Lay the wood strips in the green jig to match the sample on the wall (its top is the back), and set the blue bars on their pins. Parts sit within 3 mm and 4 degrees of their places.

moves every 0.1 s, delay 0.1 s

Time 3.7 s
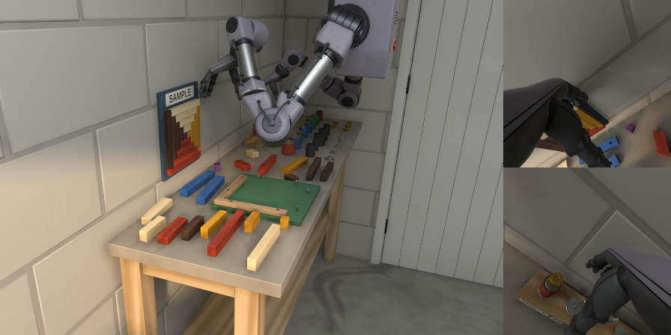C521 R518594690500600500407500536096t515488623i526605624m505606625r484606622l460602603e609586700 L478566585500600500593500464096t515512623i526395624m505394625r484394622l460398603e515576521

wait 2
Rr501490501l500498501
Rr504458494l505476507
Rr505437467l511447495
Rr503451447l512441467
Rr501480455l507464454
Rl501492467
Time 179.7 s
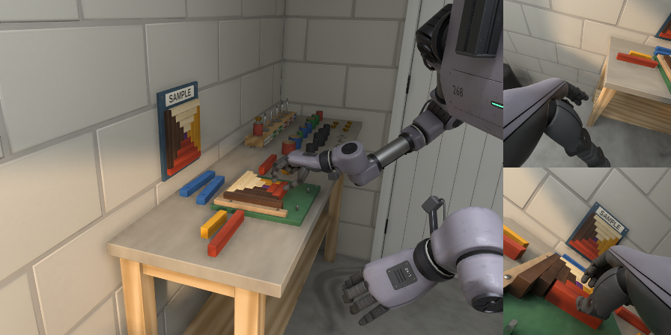C521 R523618532449584519421446530027t515527624i522568625m505569625r489540565l473538559e640565537 L558614405515575564595471511096t515512623i526395624m505394625r484394622l460398603e652585354

R468483472496502490500
R465491468496501489500
R462497465496500487500
R459499463496501486500
R455498460495501485500
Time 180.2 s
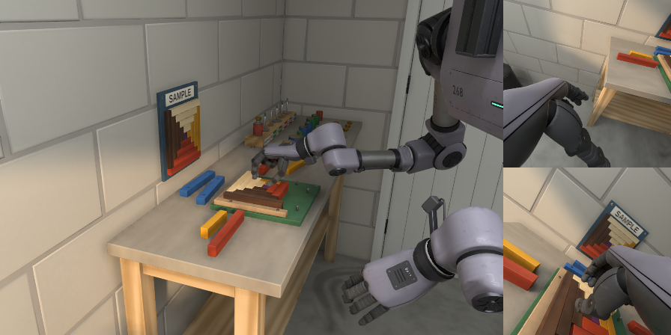C521 R506613517467593513414464536030t515525624i522569626m505569625r489540566l473537560e620593503 L559615405515575564595472511096t515512623i526395624m505394625r484394622l460398603e652585354

R455499459494501485500
R455500460494501485500
R456505462495501486500
R459511465495501487500
R470519474496501490500
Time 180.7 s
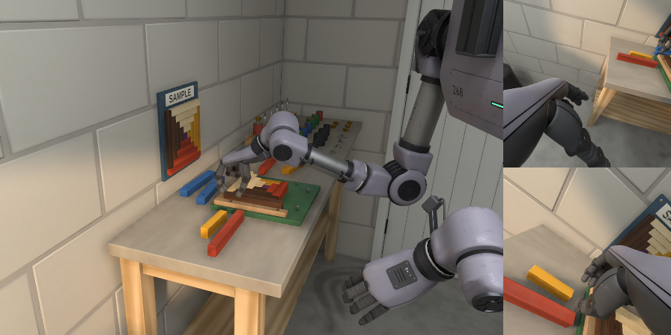C521 R484614496492600503409492540030t515525624i522570626m505569625r489540566l473537560e583595475 L558614404515575564595472511096t515512623i526395624m505394625r484394622l460398603e652585354

R483522485498501494500
R493521494
R498515498
R501509501
hold
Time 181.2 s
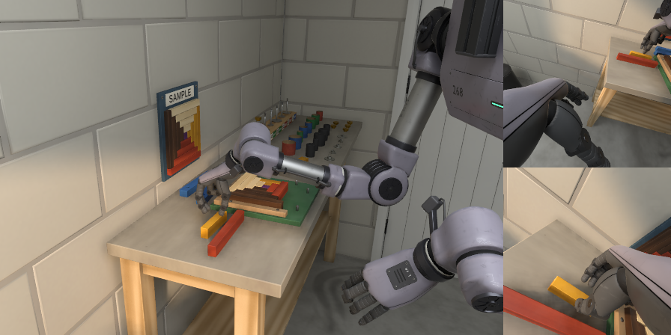C521 R477623491500600500409500541030t515525624i522570626m505569625r489540566l473537560e578594473 L558614404515575564595472511096t515512623i526395624m505394625r484394622l460398603e652585354

hold
hold
R500505500
R499510500
R499514500500499500500
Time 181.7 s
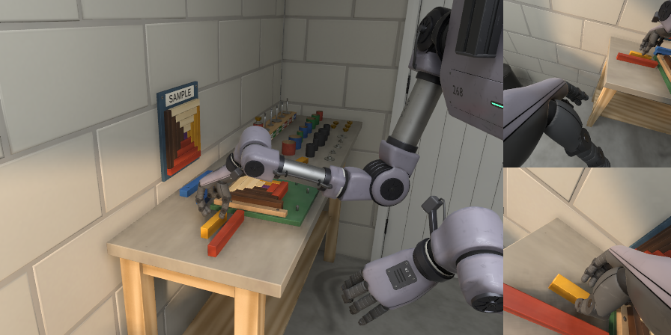C521 R477626491500600500409500541030t515525624i522570626m505569625r489540566l473537560e579594473 L558614404515575564595472511096t515512623i526395624m505394625r484394622l460398603e652585354

R500513500
R501509500
hold
hold
hold
Rt500504500i500496500m500496500
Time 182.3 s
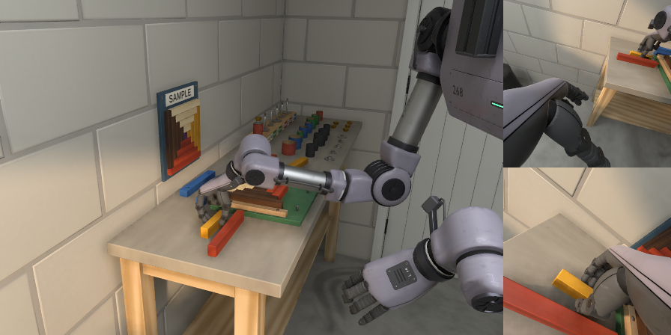C521 R477629491500600500408500540030t515525624i522570626m505569625r489540566l473537560e580594473 L558614404515575564595472511096t515512623i526395624m505394625r484394622l460398603e652585354

R499500500t500506500i499494500m500495500
Ri499494500m500495500
Rt500505500i499494500m500494500
Rt500499500m500494500
Rt500504499i500497499m500498499
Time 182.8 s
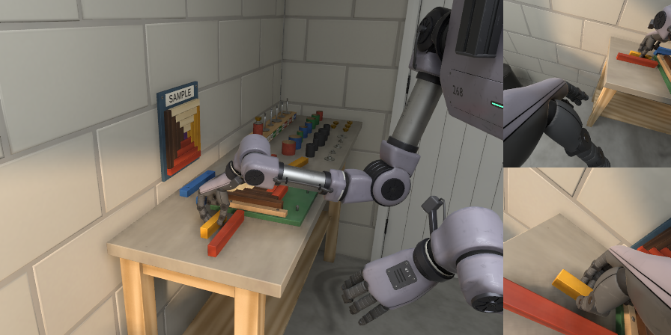C521 R477629491499600500408499540019t515529625i522563626m505562626r489540566l473537560e580594473 L558614404515575564595472511096t515512623i526395624m505394625r484394622l460398603e652585354

Rt501510497i500496498m500498498r500500498l500500498
Rt502516495i500495498m500497497r500500497
Rm500495498r500500497l500500497
Ri499493498m500494498r500500497
Rt501512497r500500497l500500498
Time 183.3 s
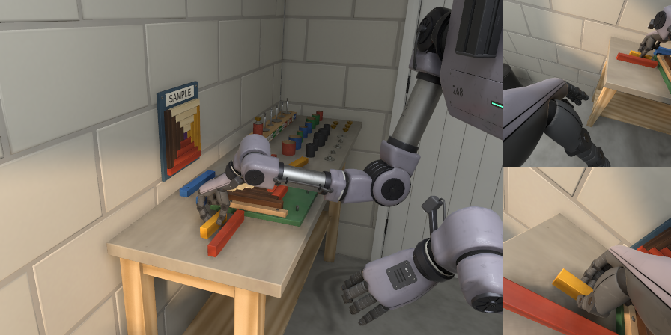C521 R477629491500600500408500540017t515531624i522563626m505563625r489540563l473538556e580594473 L558614404515575564595472511096t515512623i526395624m505394625r484394622l460398603e652585354

Rr500500497l500500498
R500498500r500500497l500500498
R500488501500499500500
R501476504500496501500r500501497l500501498
R503468512501487504500
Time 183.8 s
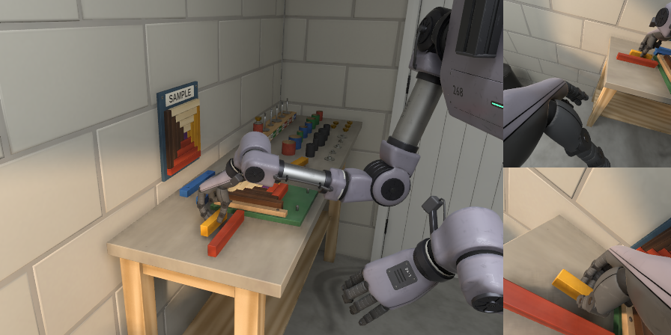C521 R477625491499600500408499538017t515531624i522563626m505563625r489540558l473538554e579594474 L558614404515575564595472511096t515512623i526395624m505394625r484394622l460398603e652585354

R507467520502478506500
R509475524502473508500r500501499l500501498
R509483525501472508500
R509490526500471508500
R509491526498472508500r500501499l500501499
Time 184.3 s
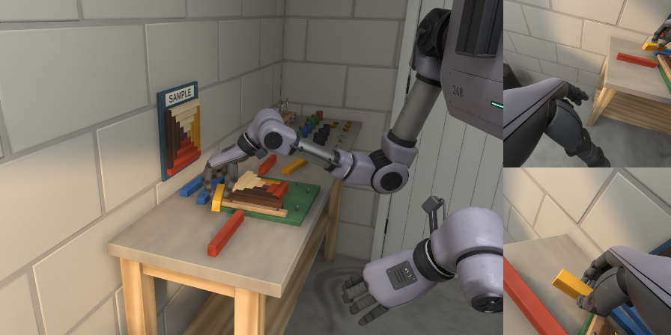C521 R481613502486599500401486494017t515531624i522563625m505563625r488542556l472539551e588594501 L558614404515575564595471511096t515512623i526395624m505394625r484394622l460398603e652585354

R509491526497472508500
R508491525497473508500
R507493522497476507500
R505494517496482505500
R503496511497488503500
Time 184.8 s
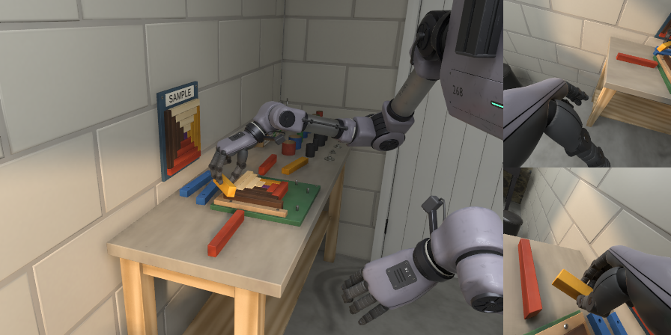C521 R484609513476596488415474454017t515531624i522563625m505563625r488543555l472540550e596576536 L558614405515575564595471511096t515512623i526395624m505394625r484394622l460398603e652585354

R502497508498492502500
R501499505
hold
hold
R500500500
hold
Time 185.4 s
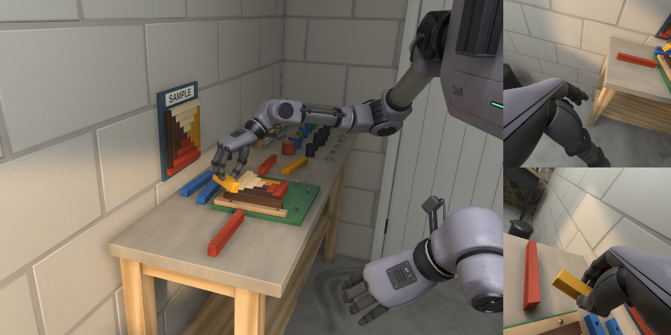C521 R485609515476596485419471449017t515531624i522563625m505563625r488543555l472540550e596572541 L558614404515575564595472511096t515512623i526395624m505394625r484394622l460398603e652585354

B493495500
B482487500
R502500502500500500500 B469477500
B460470501
B454466501
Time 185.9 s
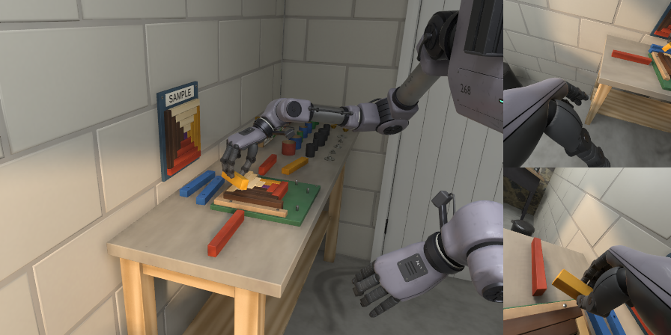C521 R495609524476596484419471449017t515531624i522563625m505563625r488543555l472540550e607572550 L569614413515575564595471511096t515512623i526395624m505394625r484394622l460398603e662585362

B452464501
B455466500
B463472500
B474480501
B487490501
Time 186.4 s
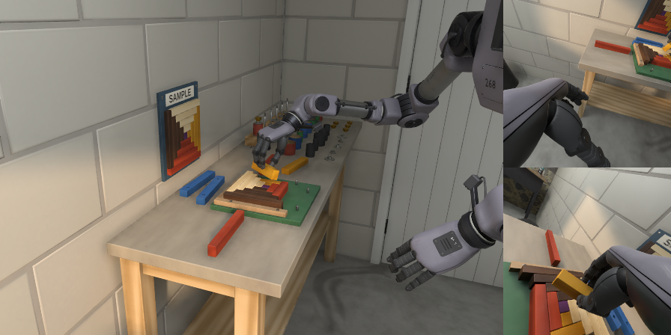C521 R515609541476596484419471449017t515531624i522563625m505563625r488543555l472540550e626571567 L589615430515575564595471511096t515512623i526395624m505394625r484394622l460398603e682585379

hold
hold
hold
hold
hold
R501495504499496501500
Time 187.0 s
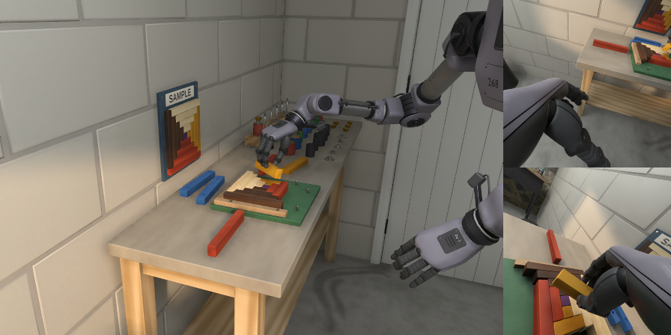C521 R516609541476596484419471449017t515531624i522563625m505563625r488543555l472540550e627572567 L589614430515575564595472511096t515512623i526395624m505394625r484394622l460398603e683585380

R503491508498491502500
R506494516497484503500
R508500522496478504500
R508503525494475505500
R507506525493475506500
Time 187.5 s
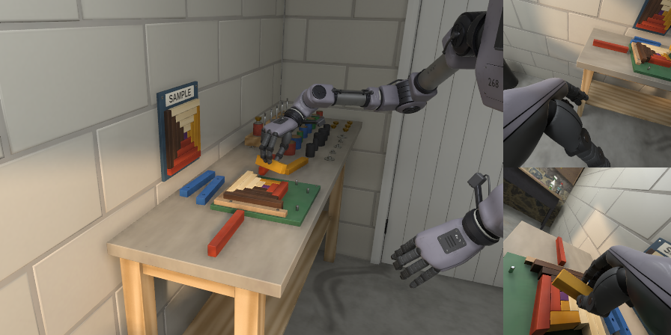C521 R518607547476594474436465432017t515531624i522563625m505563625r488543555l472540550e623560577 L590614430515575564595472511096t515512623i526395624m505394625r484394622l460398603e683585380

R507517525492474505500
R507528522493476504500
R505532512494483502500
R503530505497490500500
R502525501
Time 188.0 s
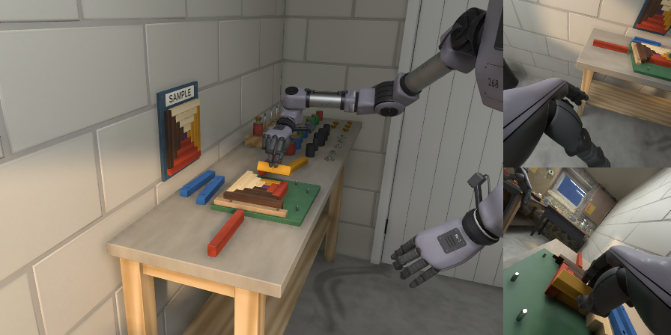C521 R522618557481588456467452419017t515531624i522563625m505563625r488543555l472540550e604565566 L590614430515575564595472511096t515512623i526395624m505394625r484394622l460398603e683585380

R501518500
R501510500
hold
hold
hold
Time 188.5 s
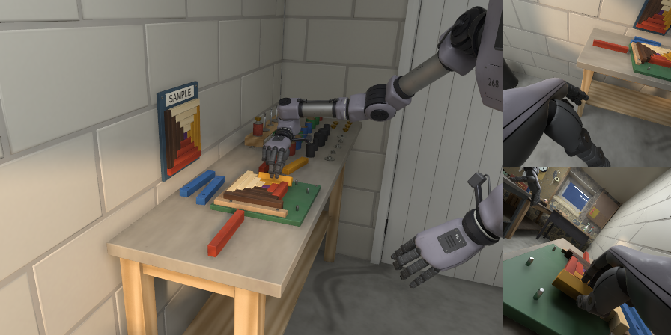C521 R522624557483588455469452418017t515531624i522563625m505563625r488543555l472540550e600566564 L590614430515575564595472511096t515512623i526395624m505394625r484394622l460398603e683585380

R497502500499500500500t501506499i500496499m500497499
R496504499t499500500i500499500m500499500
R496503499499500500500t500499500i500501500m500501500
R499500499i500501500
R500497500i500502500m500501500
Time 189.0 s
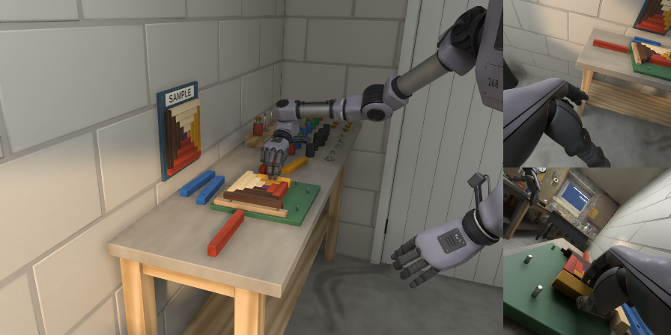C521 R521625557483587454469451418021t515528625i522564626m505564626r488543555l472540550e597566562 L590614430515575564595472511096t515512623i526395624m505394625r484394622l460398603e683585380

R500497499t500499500m500502500
R498498495498500500500t500495500i500505500m500505500r500500501
R497500492497500501500t500493500i501507500m500506500r500498505l500499504
R496501490496500501500t500495500r500499505l501498506
R497501491497500501500r500499505l501498506
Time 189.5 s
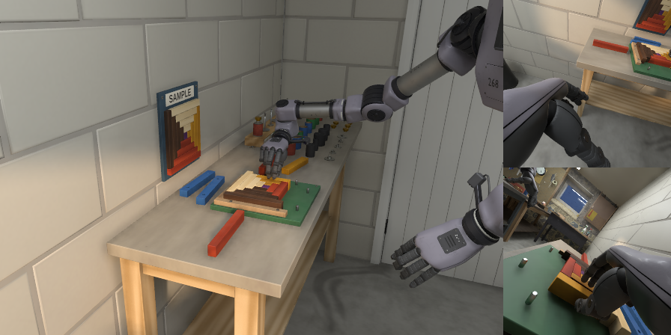C521 R520624554483586451469448420033t514523625i523571626m505570626r488541560l473539554e597566561 L590614430515575564595472511096t515512623i526395624m505394625r484394622l460398603e683585380

R497500492497500501500r500499505l500499504
R499501494r500499505l500500503
Rt501501500l500500502
Ri500499500
hold
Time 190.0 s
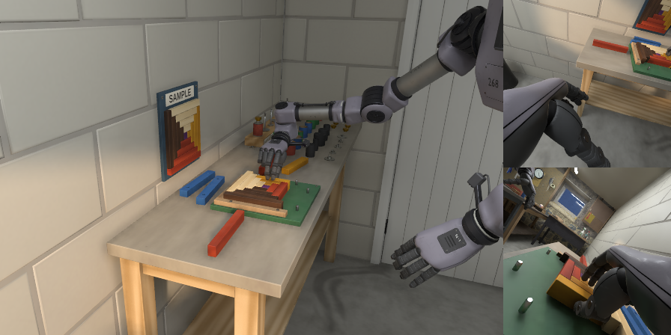C521 R519624552482584449470446421036t515520625i523571626m505571626r489540566l473538559e597567561 L590614431515575564595472511096t515512623i526395624m505394625r484394622l460398603e683585380

hold
R501498503t501501500i500503500m500503500
R502495507t501500499
R502487510501503500500
R501481512503508499500t500499500
R501484517506516497500
R500491524507523496500
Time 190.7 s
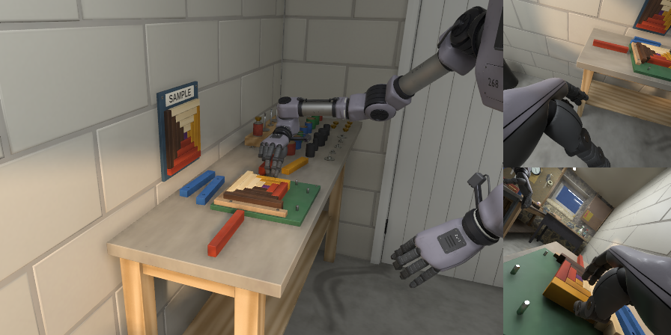C521 R520619556479586453463449422039t515520624i523574626m505574626r489540566l473538559e607565568 L590614430515575564595471511096t515512623i526395624m505394625r484394622l460398603e683585380

R500497528508527495500
R500499529508528494500
R499499529507528494500
R499500530507528493500
R498500530506528492500
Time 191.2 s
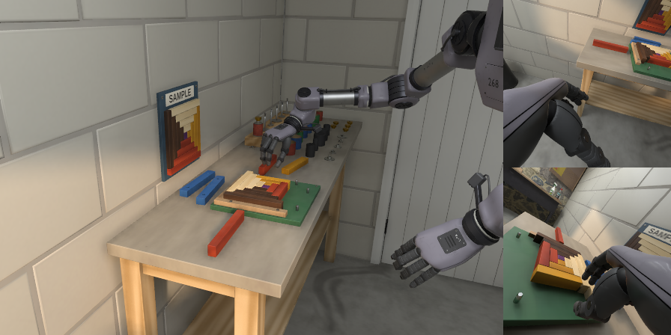C521 R519618572473594477426465443040t515520624i523574626m505574626r489540566l473538559e624556579 L590614430515575564595471511096t515512623i526395624m505394625r484394622l460398603e683585380

R498499529505528492500
R497499529505528492500
R496499530504528492500
R496499531503528491500
R496500532502528490500
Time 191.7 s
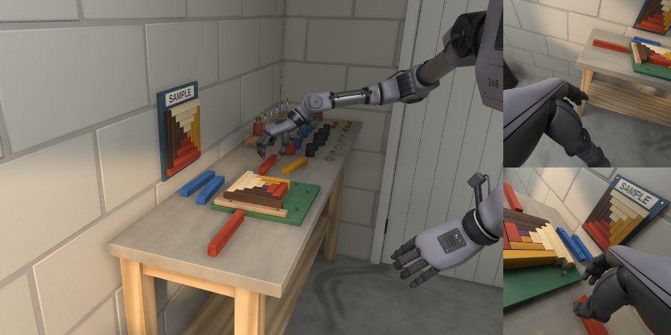C521 R519617587482598495403482484040t515520624i523574626m505574626r489540566l473538559e628557579 L590614430515575564595471511096t515512623i526395624m505394625r484394622l460398603e683585380

R497500533502529490500
R497501531501528491500
R498507528500524492500
R498513521500517493500
R499516512500510496500
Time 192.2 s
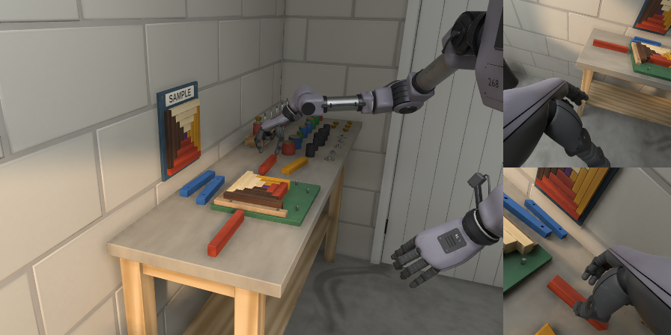C521 R518619602497600500404497528040t515520624i523574626m505574626r489540566l473538559e620565572 L590614430515575564595472511096t515512623i526395624m505394625r484394622l460398603e683585380

R500515506500505498500
R500510502501502499500
hold
R500501500
hold
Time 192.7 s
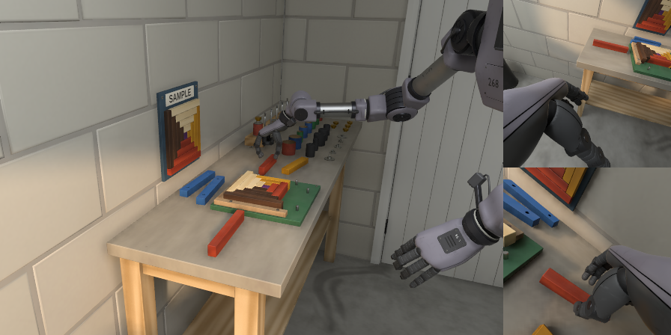C521 R518624604500600500406500534040t515520624i523574626m505574626r489540566l473538559e618568569 L590614430515575564595472511096t515512623i526395624m505394625r484394622l460398603e683585380

hold
hold
R500505500t500504500i500495500m500496500
R500510500t500505500i499494500m500494500
R500514500t500505500i499494500m500494500
R500513501t500505500i499493500m500494500
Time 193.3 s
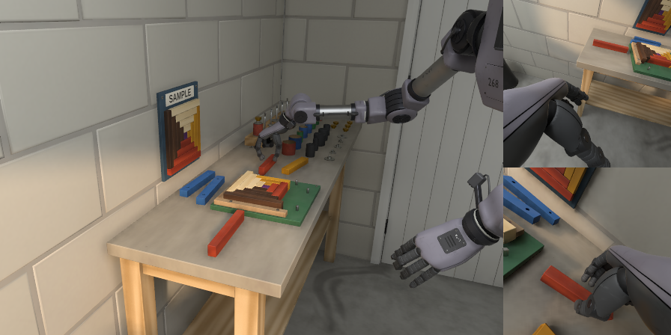C521 R518627604500600500406500534029t515524624i522568626m505568626r489540566l473538559e617569568 L590614430515575564595472511096t515512623i526395624m505394625r484394622l460398603e683585380

R500509500500501500500t500504500i499493500m500494500
Rt500504500i499493500m500494500
R500500500500500500500t500505500i499493500m500494500
Rt499500500i500498499m500496499
Rt500505498i500496498
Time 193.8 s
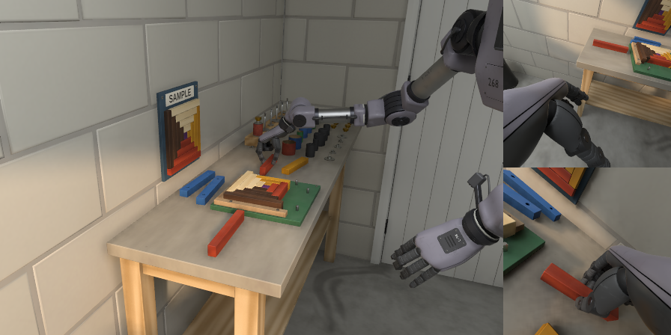C521 R518629604500600500406500534019t515527625i522561626m505561626r489540566l473538559e616570566 L590614430515575564595472511096t515512623i526395624m505394625r484394622l460398603e683585380

Rt501511497i500494498m500496498r500500498l500500498
Rt501516496i499493498m500495497r500500497
Rt501514496r500500497l500500497
Rt501515496i499492497m500494497r500500497
Rt502514496r500500497l500500498
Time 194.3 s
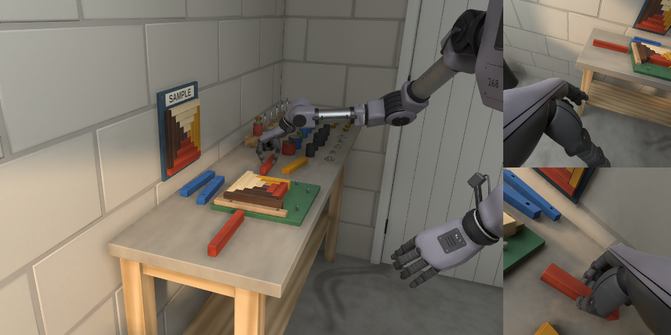C521 R518629604500600500406500534017t515529624i522560626m505561625r489540562l473538556e616570566 L590614430515575564595472511096t515512623i526395624m505394625r484394622l460398603e683585380

R500498500r500500497l500500498
R500488499
R501476497i499492498r500501497l500501498
R504466484501500503500
R508463467502500506500
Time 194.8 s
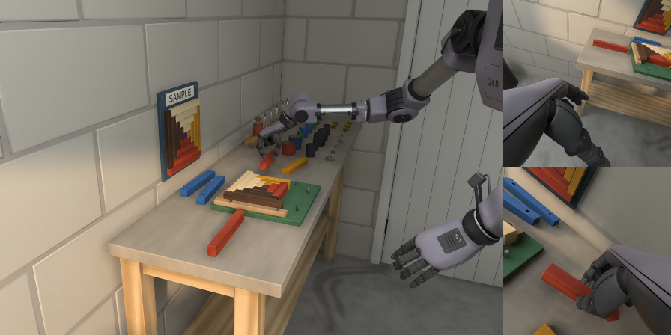C521 R518620602498600501406498535017t515529624i522561626m505561625r488541557l473539553e621567571 L589614430515575564595472511096t515512623i526395624m505394625r484394622l460398603e683585380

R512472451503500508500r500501499l500501498
R513482442503500510500
R514494439503500511500
R515499439503500511500
R514501439503500511500
